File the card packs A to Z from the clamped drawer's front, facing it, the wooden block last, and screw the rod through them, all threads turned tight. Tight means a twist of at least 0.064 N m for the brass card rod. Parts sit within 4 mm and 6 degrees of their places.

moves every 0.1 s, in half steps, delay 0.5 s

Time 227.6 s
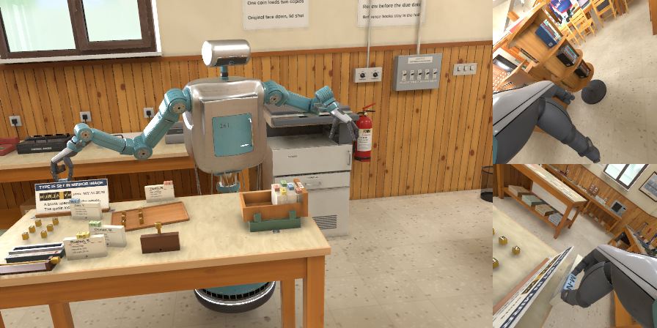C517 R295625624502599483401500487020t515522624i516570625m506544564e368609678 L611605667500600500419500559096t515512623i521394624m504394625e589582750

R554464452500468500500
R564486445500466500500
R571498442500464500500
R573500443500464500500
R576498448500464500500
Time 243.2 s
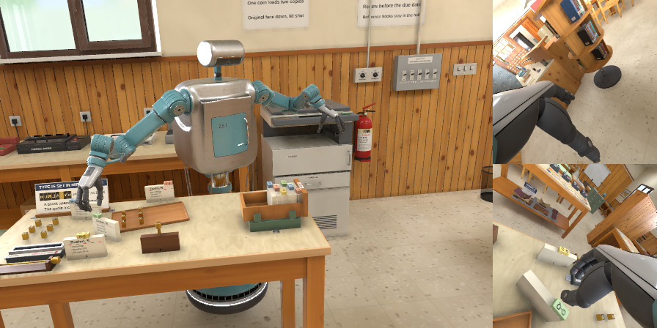C517 R360627545500600500461500408035t515522624i521572625m504572625e360599637 L604605702500600500407500537096t515512623i521394624m504394625e561582778

hold
R498520499m500501500
R498540499500498500500t500505500i500497500m500499500
R498546499t500501500i500499500
R500536500t500503500i500498500m500499500
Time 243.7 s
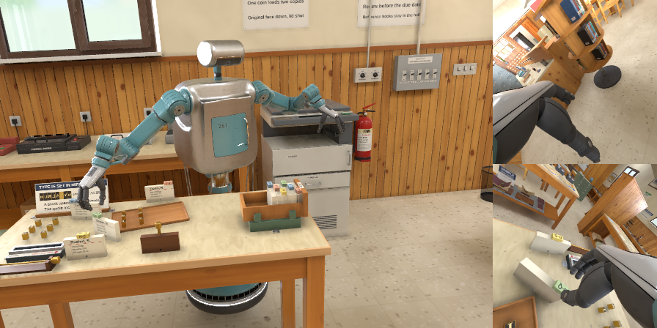C517 R358629552500600500447500415035t515522624i521572625m504572625e361602642 L604605702500600500407500537096t515512623i521394624m504394625e561582778

R500520500t501510498i500494498m500496499
R500506500t500499500i501500500m500501500
Rt500506499i500496499m500498500
Rt499497501i500502501m500500501
Rt500501501i500498501m500497501
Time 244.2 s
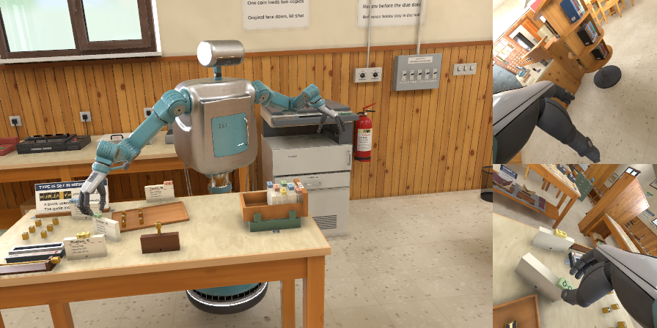C517 R357636552500600500448500415032t515524624i521570625m504571625e363605644 L604605702500600500407500537096t515512623i521394624m504394625e561582778

Rt500501501i500498501m500496501
Rt500503500i500496500m500495500
Rt500504500i500495500m500494500
Rt500504500i500495500m500494500
Ri500495500m500495500
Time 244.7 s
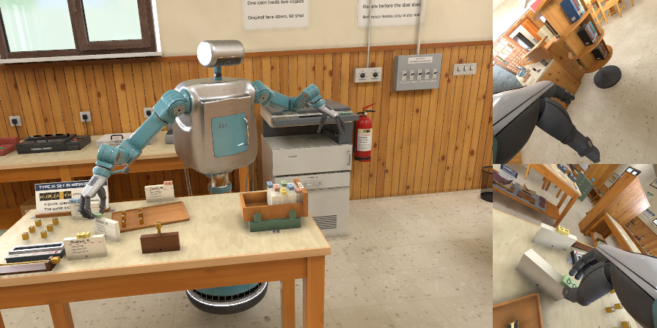C517 R357638552500600500448500415025t515529623i521567624m504570625e363605644 L604605702500600500407500537096t515512623i521394624m504394625e561582778

Rt500499500i500495500m500494500
Rt500503499i500498499m500498499
Rt501512496i499494497m500497498
Rt502521493i499491496m500497497
Rt502521493i499489496m500495497
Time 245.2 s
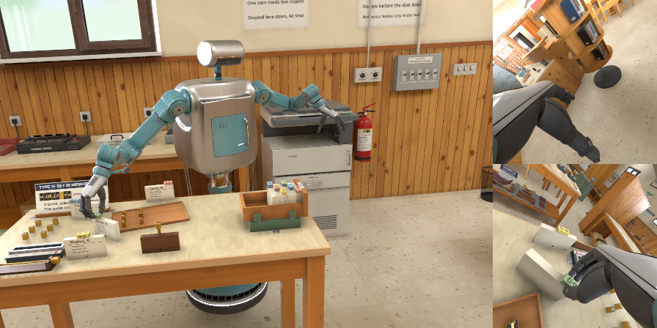C517 R357638552500600500448500415017t515531624i521563625m504563626e363605644 L604605702500600500407500537096t515512623i521394624m504394625e561582778

Rt502519494
Rm500494498
hold
hold
R500468500e487484493
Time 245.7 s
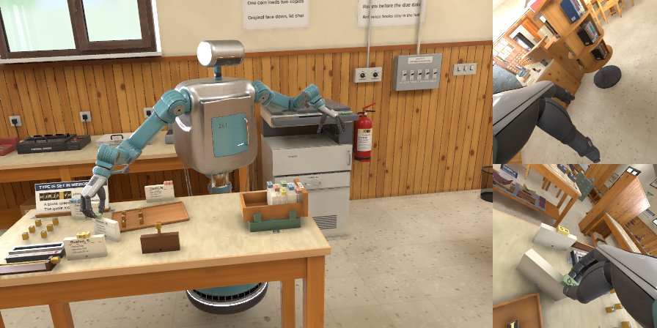C517 R357638552500600500448500415013t515532624i521560625m504561625e363605644 L604605702500600500407500537096t515512623i521394624m504394625e561582778

R502432499
R511408499500498500500
R521402499500492500500
R538410498501480498500
R555424496502468499500
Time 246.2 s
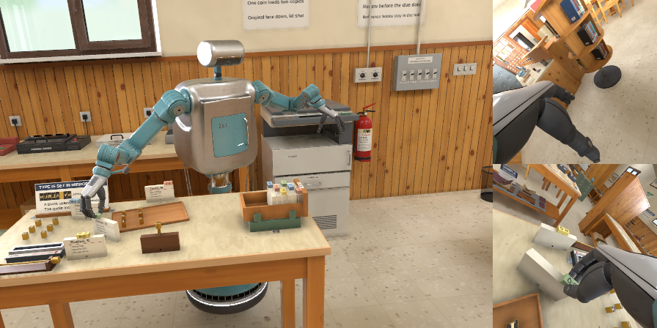C517 R357638552500600500448500415013t515533624i521560625m504561625e363605644 L604605702500600500407500537096t515512623i521394624m504394625e561582778

R572446494502462499500
R586468494501462498500
R593486494501462498500
R597496495501462498500e498486475
R597498495501460498500
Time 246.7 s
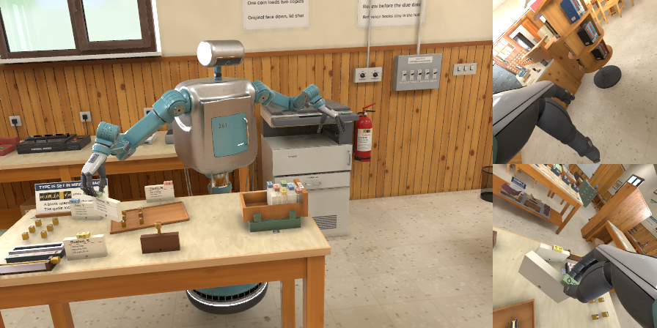C517 R363615551501600500457500410013t515533624i521561625m504561625e359598638 L604605702500600500407500537096t515512623i521394624m504394625e561582778

R597500495503460497500
R597498495501462496500
R596500497501462496500
R596500499501462498500t501517494i500488496
R596498499501462498500
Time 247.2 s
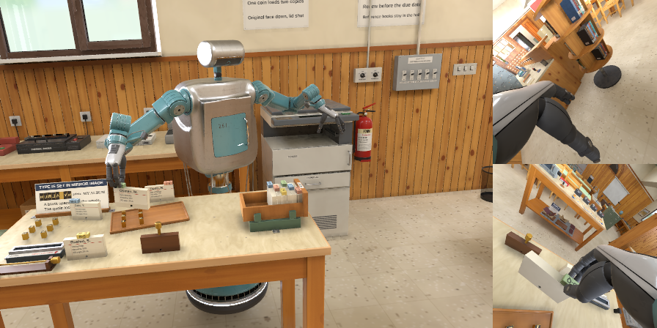C517 R389609550501600501494501400013t515533624i521561625m504561625e358593630 L604605702500600500407500537096t515512623i521394624m504394625e561582778

R596498499501460496500
R598500499501460496500
R597500501501462496500
R595498500501462496500
R582498501501468496500
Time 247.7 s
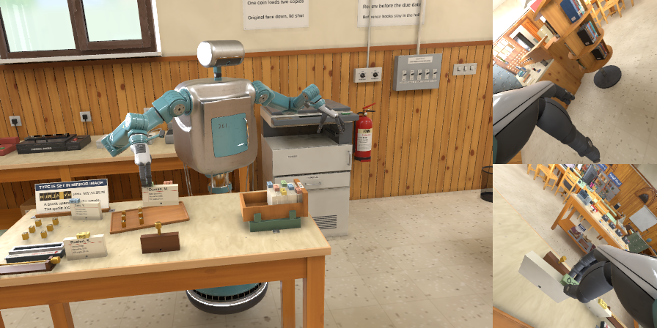C517 R411609549501600503525503403013t515533624i521561625m504561625e359589621 L604605702500600500407500537096t515512623i521394624m504394625e561582778

R568498502501474498500
R558500501501476498500e523476467
R564500500501474496500e546540469
R584500502501466496500
R596500503501462496500
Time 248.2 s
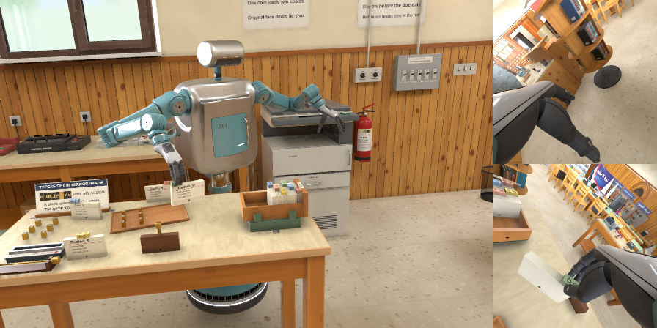C517 R436609549501600505557503418013t515533624i521560625m504561625e362576608 L604605702500600500407500537096t515512623i521394624m504394625e561582778

R600498506501460496500
R599498510501462498500
R597498509501462498500
R595498509501462498500
R594498511501462496500
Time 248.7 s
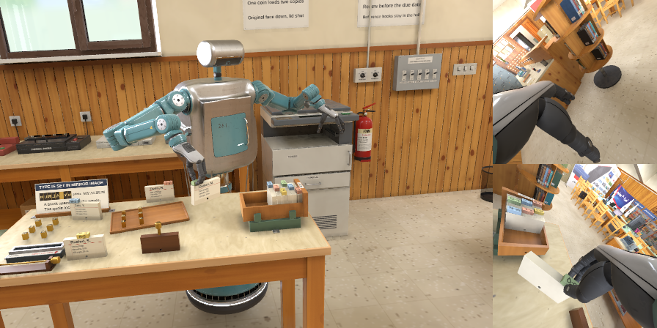C517 R455609550501600506576503435013t515533624i521560625m504561625e372577597 L604605702500600500407500537096t515512623i521394624m504394625e561582778

R596498511501462496500
R596500511501462498500
R594500511501462498500
R591500510501464498500
R580498509501468498500
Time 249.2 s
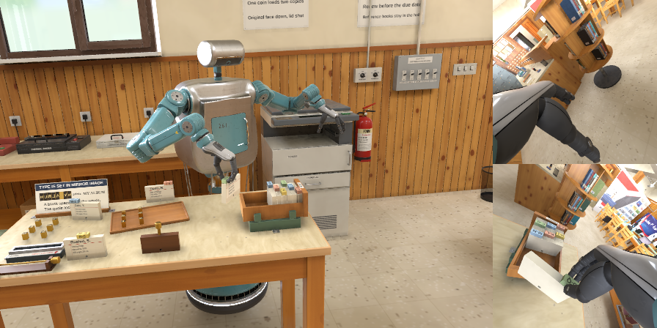C517 R483609552501600508595502469013t515533624i521560625m504561625e401587587 L604605702500600500407500537096t515512623i521394624m504394625e561582778

R568498510501472498500
R544498506499482498500
R520500503
hold
hold
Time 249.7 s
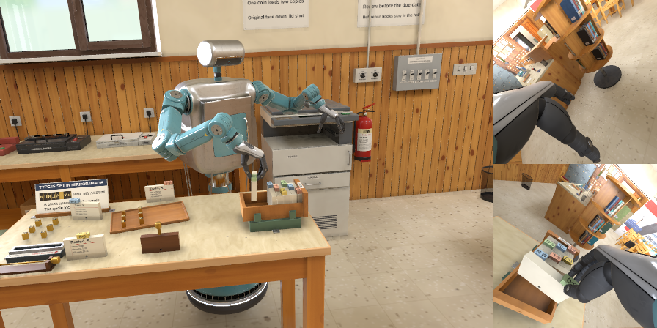C517 R507609555499600509600501502013t515533624i521560625m504561625e426584584 L604605702500600500407500537096t515512623i521394624m504394625e561582778

hold
R503504503503500495500
R507512506505498491500
R505526503
R502538501
